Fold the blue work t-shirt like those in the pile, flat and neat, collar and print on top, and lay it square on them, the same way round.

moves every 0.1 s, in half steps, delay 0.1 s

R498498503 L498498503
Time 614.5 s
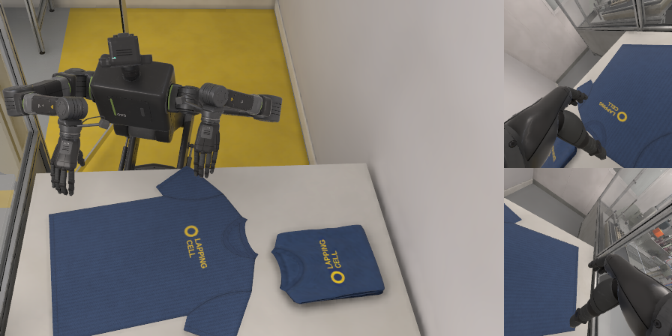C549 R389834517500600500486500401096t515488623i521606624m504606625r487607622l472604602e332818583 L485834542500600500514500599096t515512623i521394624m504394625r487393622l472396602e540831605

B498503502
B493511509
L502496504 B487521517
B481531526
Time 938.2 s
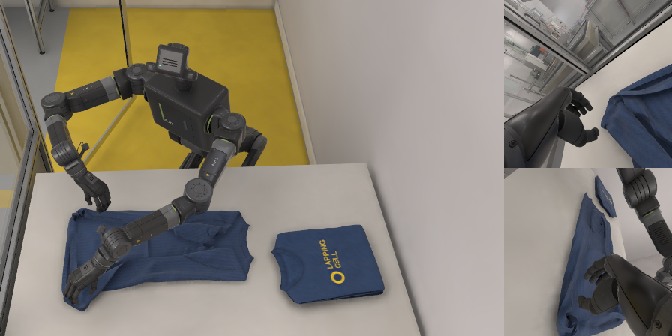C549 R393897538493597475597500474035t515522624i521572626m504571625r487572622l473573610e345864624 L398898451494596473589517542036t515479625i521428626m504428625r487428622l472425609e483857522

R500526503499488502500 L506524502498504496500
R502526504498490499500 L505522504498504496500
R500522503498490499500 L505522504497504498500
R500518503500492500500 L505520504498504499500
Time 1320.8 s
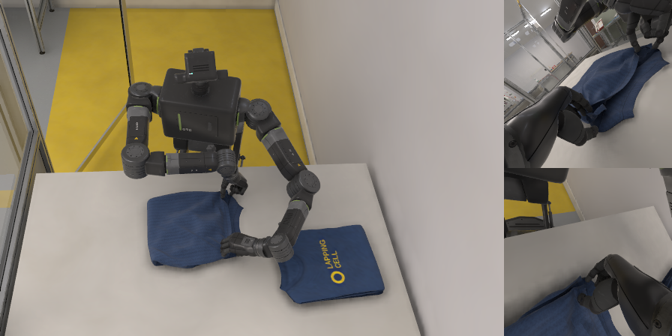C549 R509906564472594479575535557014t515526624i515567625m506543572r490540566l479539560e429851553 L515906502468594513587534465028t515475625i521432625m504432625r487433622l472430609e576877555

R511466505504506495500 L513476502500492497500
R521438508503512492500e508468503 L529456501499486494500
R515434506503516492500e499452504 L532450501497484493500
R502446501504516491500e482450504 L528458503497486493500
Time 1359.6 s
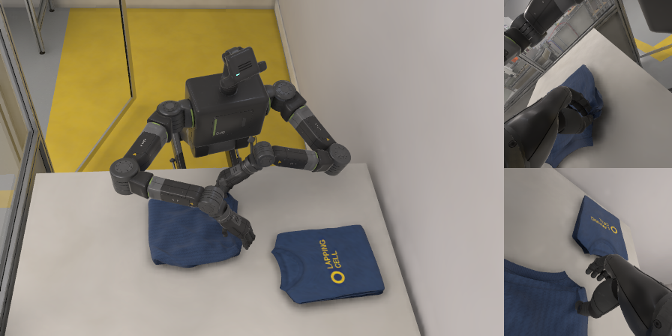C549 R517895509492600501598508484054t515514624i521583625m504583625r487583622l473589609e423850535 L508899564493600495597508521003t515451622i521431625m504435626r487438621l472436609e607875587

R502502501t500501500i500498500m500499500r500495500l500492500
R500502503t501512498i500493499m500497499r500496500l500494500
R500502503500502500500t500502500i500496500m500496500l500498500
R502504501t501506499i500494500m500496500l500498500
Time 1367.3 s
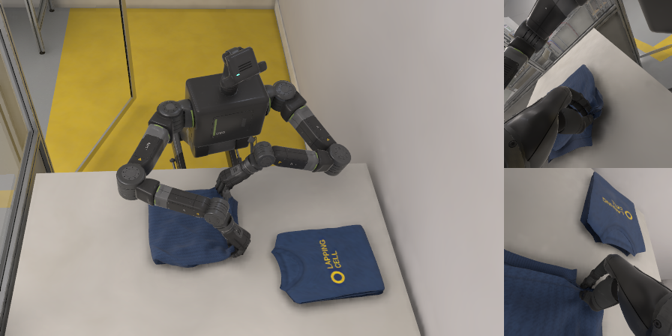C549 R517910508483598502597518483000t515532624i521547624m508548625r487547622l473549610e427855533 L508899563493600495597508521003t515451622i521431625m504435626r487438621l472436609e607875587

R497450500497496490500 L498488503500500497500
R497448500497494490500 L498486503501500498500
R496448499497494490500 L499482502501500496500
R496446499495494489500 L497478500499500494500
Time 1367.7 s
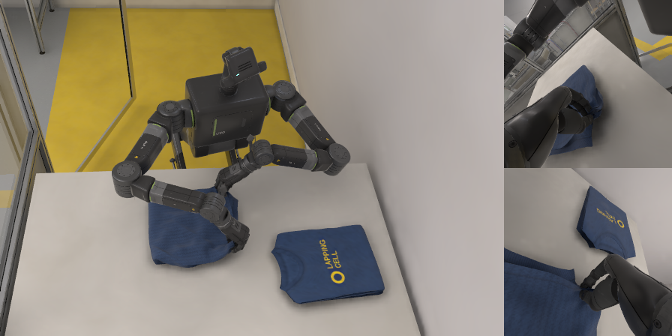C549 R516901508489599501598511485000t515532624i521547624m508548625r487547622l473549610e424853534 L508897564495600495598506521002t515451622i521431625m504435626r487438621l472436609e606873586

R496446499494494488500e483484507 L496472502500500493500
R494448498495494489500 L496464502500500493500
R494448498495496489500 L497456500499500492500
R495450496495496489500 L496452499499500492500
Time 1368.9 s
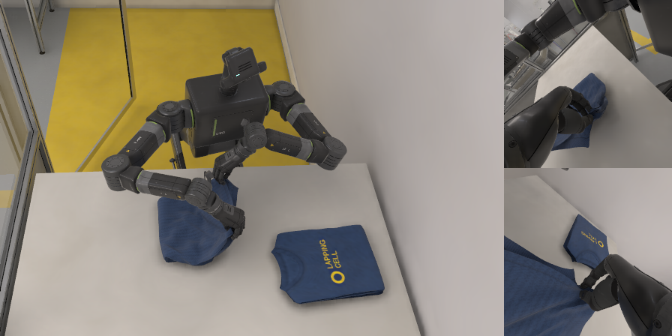C549 R514879506506600493600493494000t515533624i521547624m508548625r487547622l473549610e417849537 L506878562507600494598495521002t515450622i521432625m504435626r487438621l472436609e599857578

hold
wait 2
R502488501 L502490501
R500478500500500497500 L503478500
R501462498498500496500 L501464498498498499500
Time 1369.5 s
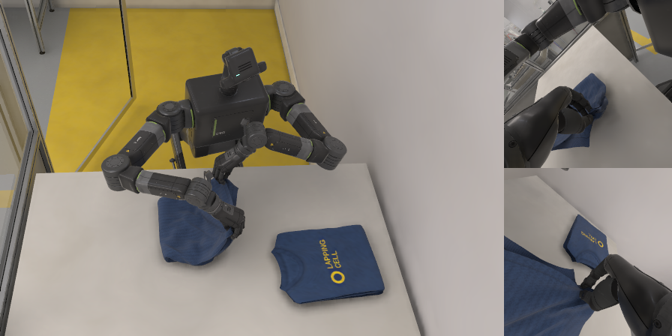C549 R514878505506600493600493494000t515533624i521547624m508548625r487547622l473549610e417849537 L506877562507600494598495521002t515450622i521432625m504435626r487438621l472436609e599856578

R501454498497500493500e498482503 L501454498497498498500
R502440497496500492500 L501444496496496499500
R502430494495500489500 L503432492494496498500
R504422491495498489500 L504424491494498498500
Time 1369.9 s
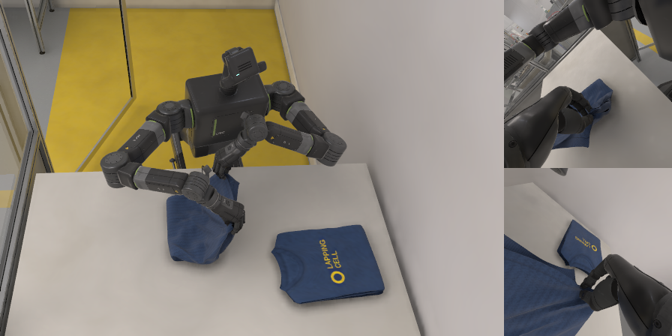C549 R514868504511599491599488494000t515533624i521547624m508548626r487547622l473549610e417846538 L506868561508599492597494523002t515450622i521432625m504435626r487438621l472436609e597850578

R504416488495498486500 L507418487494498498500e489444502
R507414487495500486500 L508416486494496498500e486438505
R508416486495500486500 L508418486494496498500
R513416485494500488500 L511418485492496497500
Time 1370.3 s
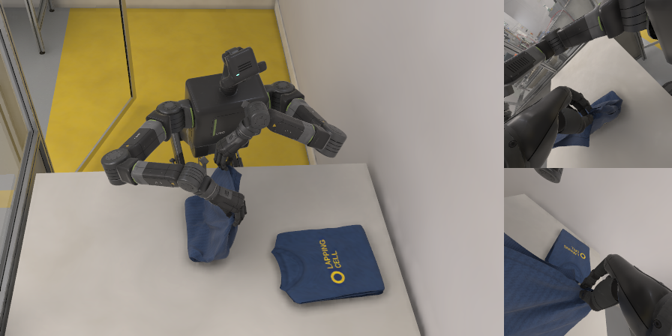C549 R515852501520597488598479495000t515533624i521547624m508548626r487547622l473549610e418842538 L508852558510599488597494525002t515450622i521432625m504435626r487438621l472436609e595839578

R520418482495502489500 L520418482492496497500
R531416481495504489500e540466492 L530418480492496497500
R541420478495504489500e547462492 L539420477492496497500
R549424476493502490500e555462493 L548426475492496497500e508454523
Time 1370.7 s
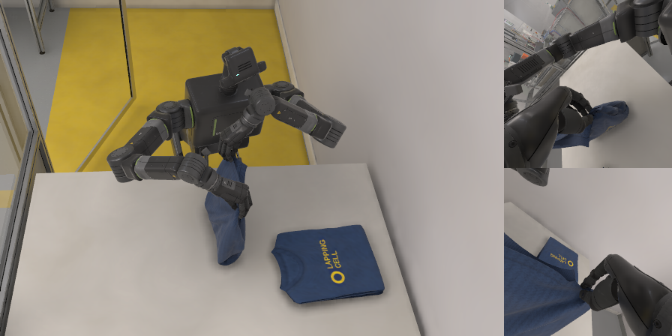C549 R520836497528595485596471494000t515533624i521547624m508548626r487547622l473549610e424836536 L512836553512598484596493528002t515450622i521432625m504435626r487438621l472436609e593830580

R552430476493502490500 L552432476492496497500e518450533
R556440477494504491500 L555442475491496499500e521458532
R559452476496504492500 L556450477493496500500
R559462476496502492500 L556462477494496498500
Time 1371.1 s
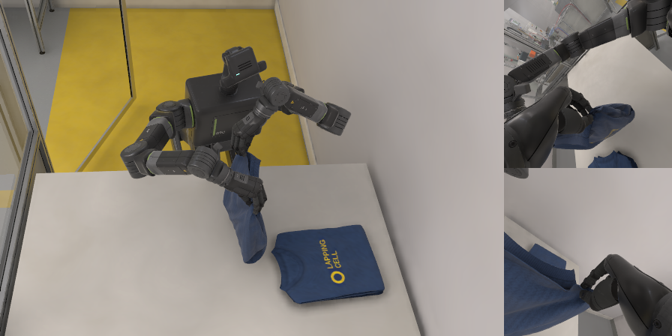C549 R531823491533592481593465494000t515533624i521547624m508548626r487547622l473549610e436829535 L522823548514597479595493531002t515450622i521432625m504435626r487438621l472436609e596820585

R559466476496502492500 L558468478494496498500
R556474481497502493500 L554476480
R552480486497502493500 L551480485497498498500
R545486488 L544484487497498498500
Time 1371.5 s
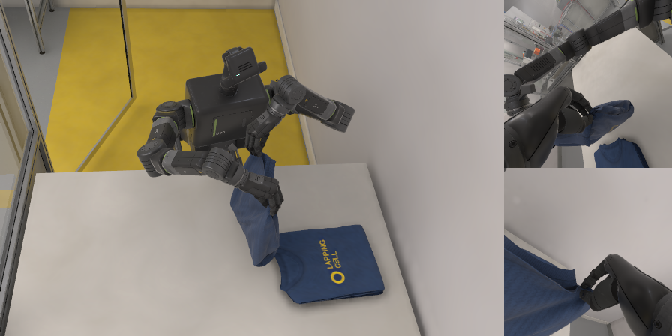C549 R542818486537590479592461493000t515533624i521547624m508548626r487547622l473549610e449825535 L533818543515596477594493533002t515450622i521432625m504435626r487438621l472436609e599819588

R537488490498502496500 L537488490
R529490491 L530492492497498500500
R522494494497502498500 L521494495
R513496499 L511496498
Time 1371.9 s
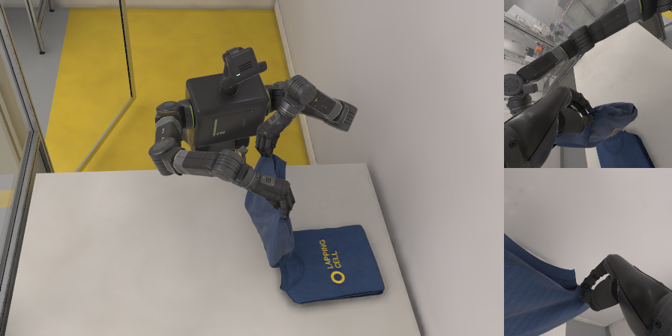C549 R550816484539589478591459493000t515533624i521547624m508548626r487547622l473549610e458824536 L541816540516596475594493534002t515450622i521432625m504435626r487438621l472436609e602820590

hold
hold
hold
hold
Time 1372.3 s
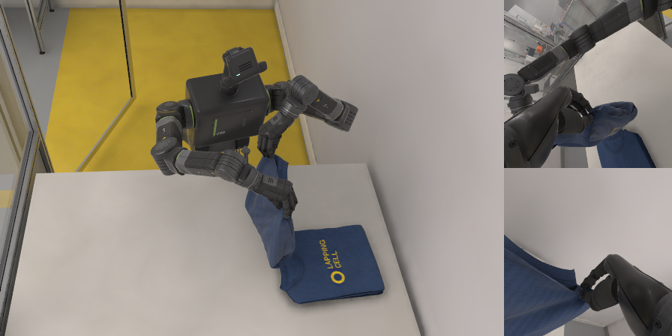C549 R551816483539589477591458493000t515533624i521547624m508548626r487547622l473549610e460824536 L541816540516596475594493534002t515450622i521432625m504435626r487438621l472436609e602820590

hold
L498498503
hold
hold
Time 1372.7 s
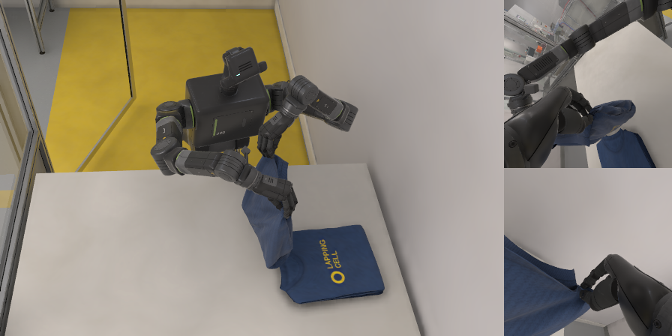C549 R551816483539589477591458493000t515533624i521547624m508548626r487547622l473549610e460824536 L541816540516596475594493534002t515450622i521432625m504435626r487438621l472436609e602820590

hold
hold
hold
hold
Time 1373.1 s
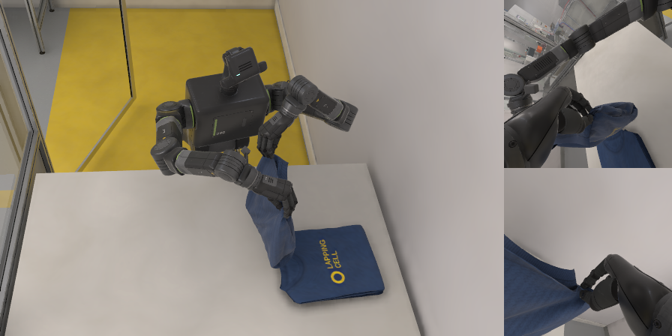C549 R551816483539589477591458493000t515533624i521547624m508548626r487547622l473549610e460824536 L541816540516596475594493534002t515450622i521432625m504435626r487438621l472436609e602820590

R494498501 L496498502 B500501501
R487498501500502500500 L489498502 B501502503
R477498501 L483498500500502500500 B502504505
R470498498500504500500 L477498498500504500500 B502505507
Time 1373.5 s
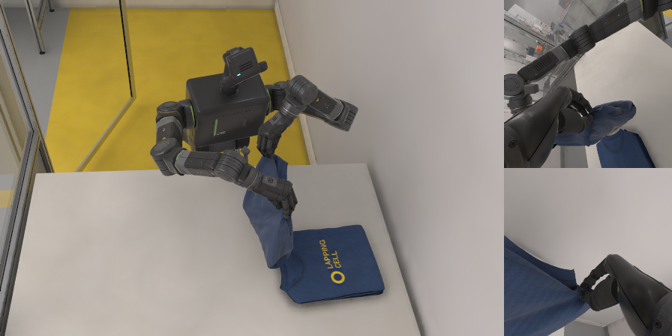C549 R551816484539589477590458492000t515533624i521547624m508548626r487547622l473549610e460824536 L541816540516596475593493535002t515450622i521432625m504435626r487438621l472436609e602820590

R459498495 L470498498500504500500 B503507510
R451496496500504500500e457504498 L461496499498506499500 B504509512
R445496495500506500500e452502498 L455496497498506499500 B504510513
R439496495500508500500e443504501 L452498495500506500500 B504511515
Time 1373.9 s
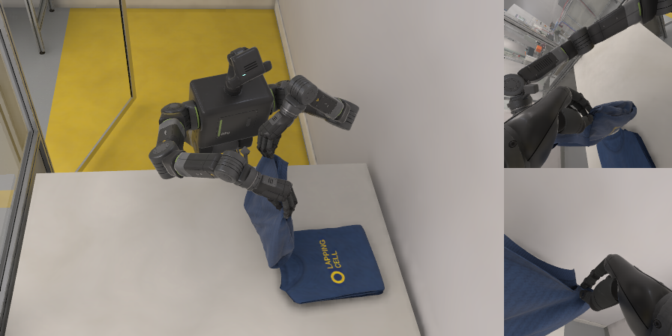C549 R551816483539589477590458493000t515533624i521547624m508548626r487547622l473549610e459825533 L541816540516595475594493534002t515450622i521432625m504435626r487438621l472436609e603819590

R430496494500508500500 L444498496499506502500 B505512517
R426498493500508500500 L442498495499508502500 B505513518
R423498491502508501500 L440496494499508502500 B505514518
R420498491502508501500 L437496494500508500500e456488483 B506514519
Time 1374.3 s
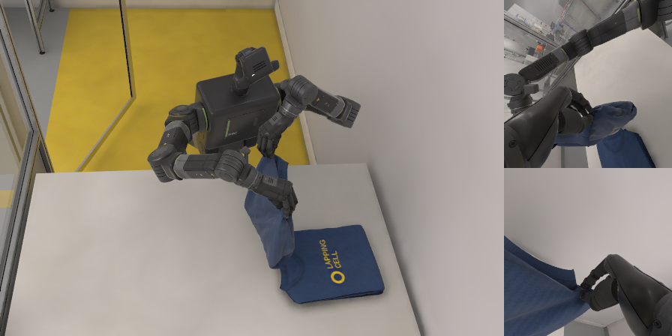C549 R551816483540589477590458492000t515533624i521547624m508548626r487547622l473549610e458826531 L541816540516596475594493535002t515450622i521432625m504435626r487438621l472436609e604817592

R417496492500508500500 L434496496500510500500e453486483 B506515520
R417498492500508500500 L433498494500510500500 B506515520
R417498492500508500500 L435498495499510502500 B506515520
R419496493500508500500e439508513 L437498494499508502500 B506514520
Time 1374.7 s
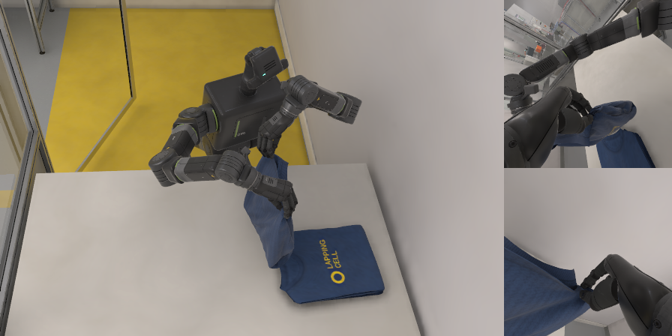C549 R551816483540589478590458492000t515533624i521547624m508548626r487547622l473549610e459829529 L541816540516596475594493534002t515450622i521432625m504435626r487438621l472436609e605815594

R421496493499508502500 L439498495500508500500 B506514519
R423496494499508502500 L439498495498508499500 B505513518
R429496493500508500500 L444498496497508500500 B505513517
R435496495500506500500 L448498497499506502500 B505512515
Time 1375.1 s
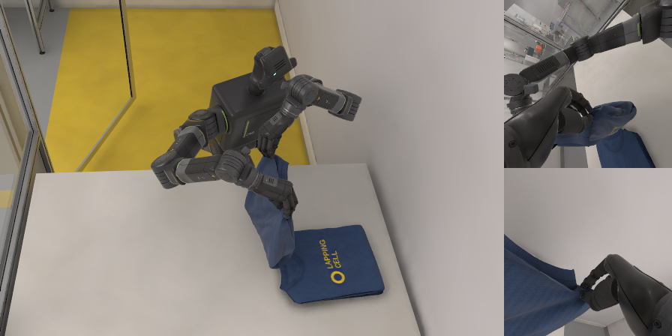C549 R551816483539589477590458493000t515533624i521547624m508548626r487547622l473549610e461831528 L542816540516595475594493534002t515450622i521432625m504435626r487438621l472436609e605813596

R445496495500506500500 L455496497500506500500 B504510513
R451498496 L461498496 B503509512
R455498497500504500500 L467498498500504500500 B503507510
R466496500500504500500 L473498500499504502500 B503506508
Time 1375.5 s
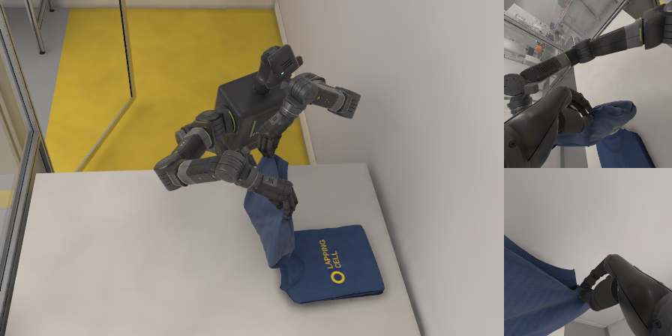C549 R551816483540589477590458493000t515533624i521547624m508548626r487547622l473549610e463833528 L541816540516596476593493535002t515450622i521432625m504435626r487438621l472436609e604812598

R478498499 L481496499 B502504506
R487498501 L490496500 B501503504
R493496503 L495496504
L498498506
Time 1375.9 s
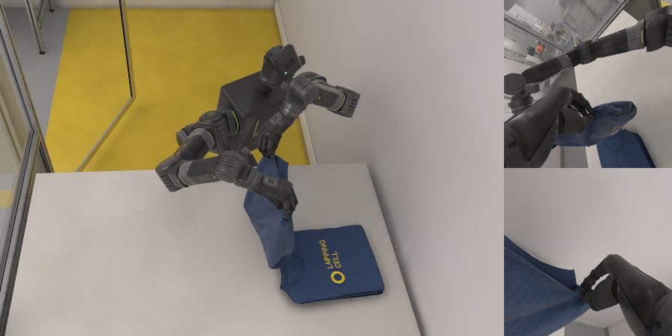C549 R551816483540589478590458493000t515533624i521547624m508548626r487547622l473549610e464834528 L542816540516596475594494535002t515450622i521432625m504435626r487438621l472436609e604812599

hold
hold
hold
hold
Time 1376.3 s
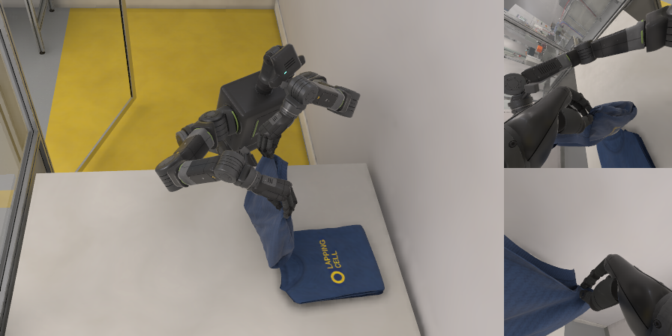C549 R551816483540589478590458493000t515533624i521547624m508548626r487547622l473549610e464834528 L541816540516596475594494535002t515450622i521432625m504435626r487438621l472436609e604812599

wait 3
L502498504
R509494501 L509496501
R519492501500502497500 L519492501498500499500e504490505
R532490501498502496500 L530488499498500496500e510480517
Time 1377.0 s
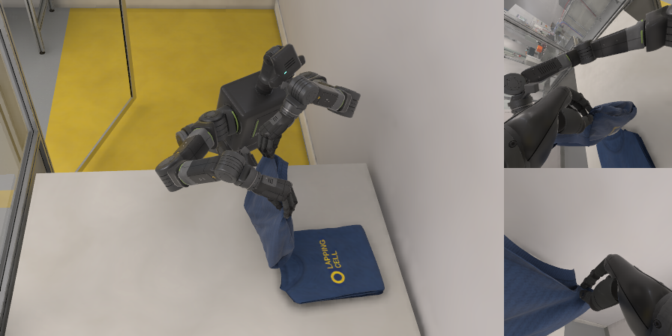C549 R551816483540589478590458493000t515533624i521547624m508548626r487547622l473549610e465834528 L542816540516596475594493535002t515450622i521432625m504435626r487438621l472436609e605812599

R540488499498502496500 L540486499499500494500e512476521
R551484498497502493500 L551484498499500494500e516474526
R562482496497504490500 L562482496497500493500e519472528
R574486494497504490500 L574484494496500492500e522472531
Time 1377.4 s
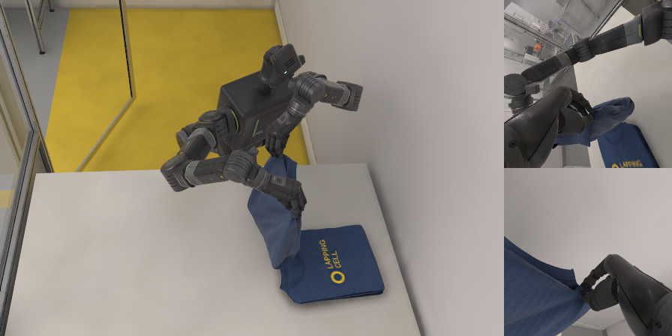C549 R559814482543587476589455492000t515533624i521547624m508548626r487547622l473549610e470833527 L549814539519595475593491535002t515450622i521432625m504435626r487438621l472436609e608808603

R584486494497506490500 L582486493497502490500e523474534
R589492493497506488500 L589492493497500490500e523474534
R594496494495506486500 L594494494498500489500e522482531
R594500494495506486500 L594498494498500489500e523494519
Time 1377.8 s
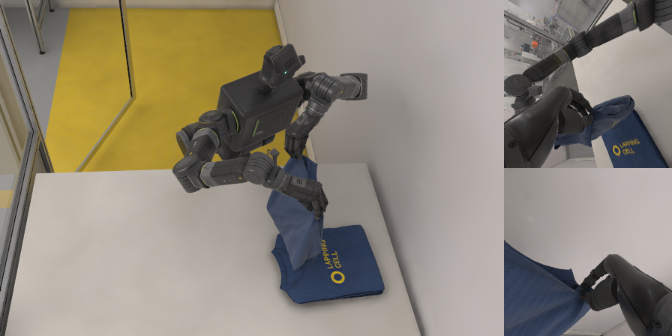C549 R575812480548584473585448490000t515533624i521547624m508549626r487547622l473549610e480831525 L565812537524593473593486534002t515450622i521432625m504435626r487438621l472436609e613802610

R594498496495506486500 L594498494498500489500
R594500496495506486500 L595500495498500489500
R594500496495506486500 L594500496498500489500
R596500498493506485500 L594500496498498489500
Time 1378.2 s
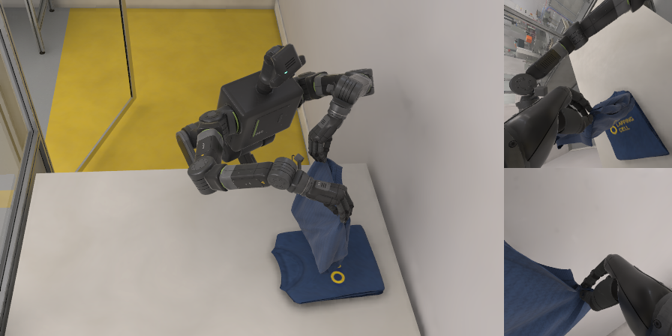C549 R594812478554579469580441488000t515533624i521547624m508549626r487547622l473549610e492831524 L584812534531591472592479534002t515450622i521432625m504435626r487438621l472436609e618802613

R594500499493506485500 L593500498498498489500
R592504500495506486500 L593502498498498489500
R589504500495506486500e572500513 L590504498500500490500e513508507
R586508501494506488500e570500516 L586508501499500492500e515504506
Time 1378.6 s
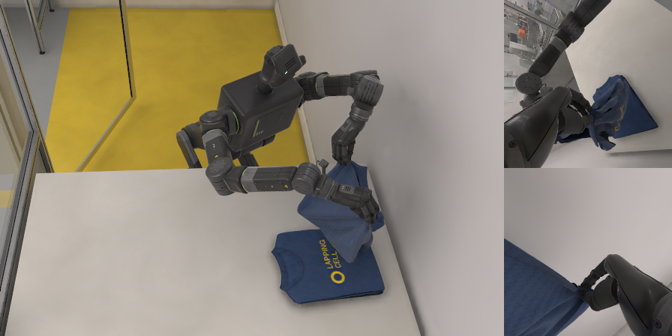C549 R613812477559572465573433487000t515533624i521547624m508549626r487547622l473549610e506831525 L604812533538588471590473535001t515450622i521432625m505435626r487438621l472436609e623804615

R582508503494506488500 L579508503499498492500
R574510504495506489500 L572508503500498493500
R568512505495506489500 L566510504500498493500
R559510503496504492500 L559510503500500493500
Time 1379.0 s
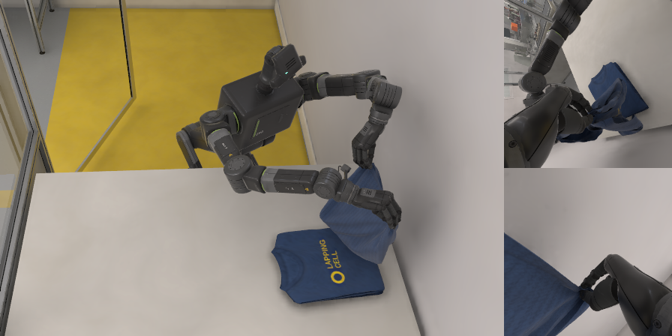C549 R630814476563567460568428486000t515533624i521547624m508549626r487547622l473549610e519832528 L620814533543586471588468536001t515450622i521432625m505435626r487438621l472436609e626806616

R554510504496504492500 L555510503499500494500
R548508505496504492500 L548508502499500494500
R543510506497504493500 L542508503499498494500
R535506506497502493500 L534506505
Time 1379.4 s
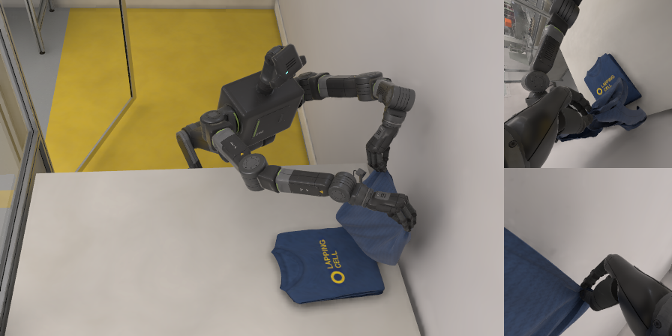C549 R642817476565562457563424486000t515533624i521547624m508549626r487547622l473549610e530834533 L632817532546584471587465536001t515450622i521432625m505435626r487438621l472436609e628808616

R529504504 L529506504500498497500
R522504504498502496500 L522504504500500497500
R516504505 L515502503
R506502505498502499500 L508500503
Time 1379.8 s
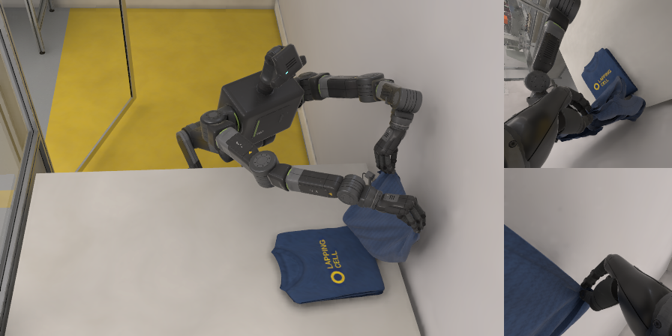C549 R649818477567560456561422486000t515533624i521547624m508549626r487547622l473549610e538835537 L639818533548583471586463537001t515450622i521432625m505435626r487438621l472436609e630809616

hold
hold
R495496504
hold
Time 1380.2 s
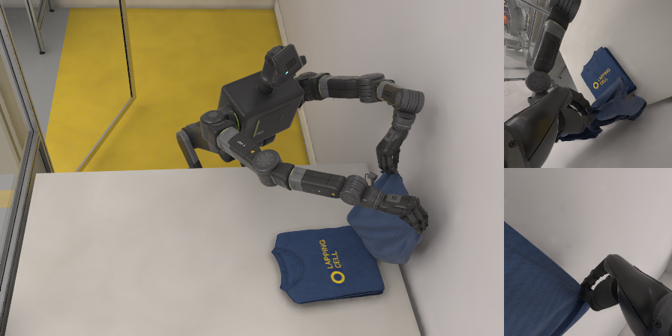C549 R650819476567559455560421486000t515533624i521547624m508549626r487547622l473549610e540835539 L640819533548583471585463537001t515450622i521432625m505435626r487438621l472436609e630809616

hold
hold
hold
hold
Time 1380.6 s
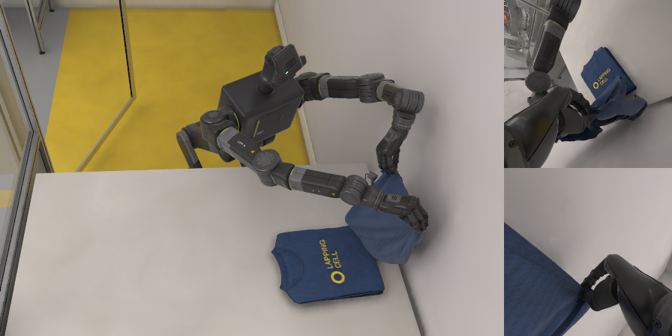C549 R650819476567559455560421486000t515533624i521547624m508549626r487547622l473549610e540835539 L640819533548583471585463537001t515450622i521432625m505435626r487438621l472436609e630809616

L495496504
hold
hold
hold
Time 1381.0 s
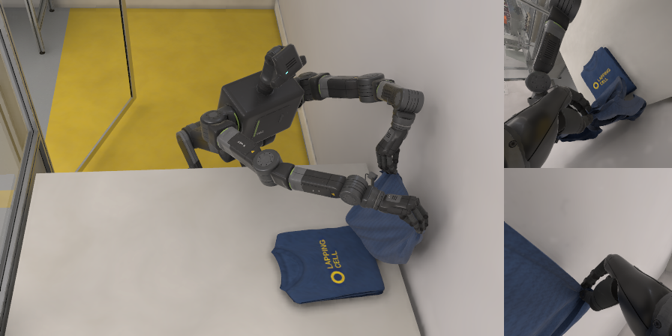C549 R650819476567559455560421486000t515533624i521547624m508549626r487547622l473549610e540835539 L640819533548583471585463537001t515450622i521432625m505435626r487438621l472436609e630809616

hold
hold
hold
hold
